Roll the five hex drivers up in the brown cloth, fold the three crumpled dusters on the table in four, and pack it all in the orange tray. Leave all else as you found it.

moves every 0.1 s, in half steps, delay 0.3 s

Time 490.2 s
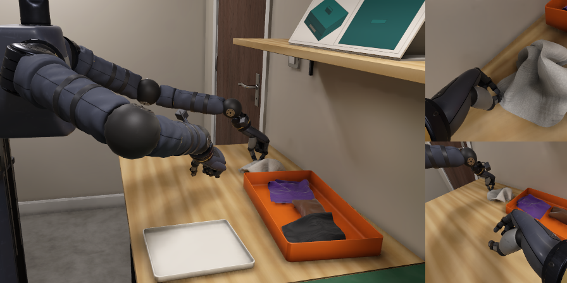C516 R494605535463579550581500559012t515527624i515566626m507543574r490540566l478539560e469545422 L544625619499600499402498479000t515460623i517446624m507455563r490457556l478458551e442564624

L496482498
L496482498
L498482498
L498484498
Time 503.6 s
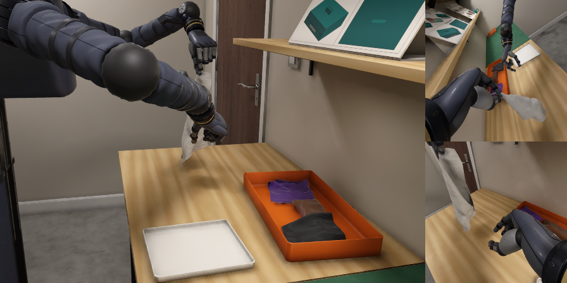C516 R494580535463579550581500559012t515527624i515566626m507543574r490540566l478539560e469520423 L491539586506599488464513592000t517460623i518446624m507455563r490457556l478458551e419522652

L500498500502532500500
L500498500502532500500
L500496500502530500500
L500498498502530500500
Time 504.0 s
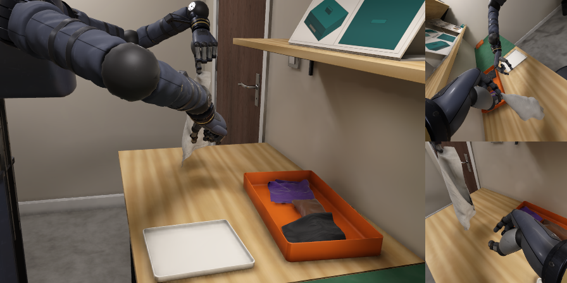C516 R494580535463579550581500559012t515527624i515566626m507543574r490540566l478539560e469520423 L490538586502599488486512598000t517460623i518446624m507455563r490457556l478458551e425522649

L500498498502528500500
L500498500502526500500
L500498500500522500500
L500498500500518502500
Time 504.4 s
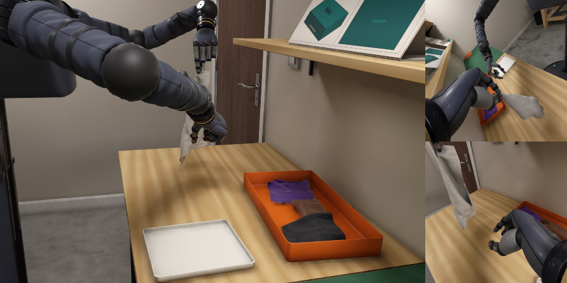C516 R494580535463579550581500559012t515527624i515566626m507543574r490540566l478539560e469520423 L490538586500599489509511599000t517460623i518446624m507455563r490457556l478458551e431522645

L500498500502512502500
L500498500502508500500
L500500500500506500500
hold
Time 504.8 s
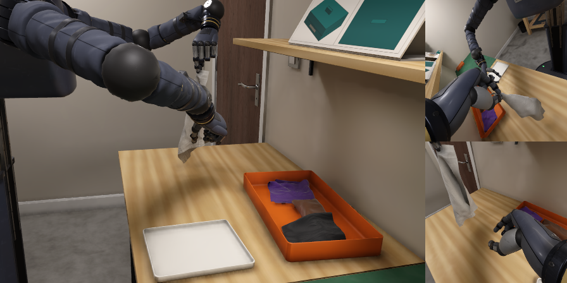C516 R494580535463579550581500559012t515527624i515566626m507543574r490540566l478539560e469520423 L490537586497599490523511597000t517460623i518446624m507455563r490457556l478458551e435521642

hold
hold
hold
hold
